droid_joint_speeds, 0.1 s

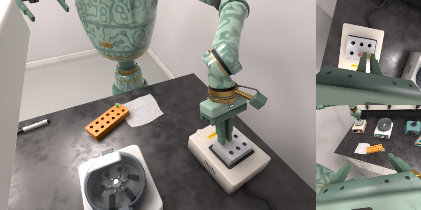R joints 72 41 -48 133 -122 83 -11, 377 -28 334, 25 75 -62, 95 -30 2, 110. L joints 91 67 -101 67 -124 77 33, 519 605 118, 21 26 -94, 77 -64 -1, 12. Torso joints 410. Camera 870 557 540, -67 -28 -69, -36 93 -2

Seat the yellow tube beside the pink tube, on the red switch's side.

[0.00, 0.00, 0.00, 0.00, 0.00, 0.00, 0.00, 0.00, -0.06, -0.02, 0.01, -0.02, 0.02, -0.06, 0.03, 0.93, 0.000]
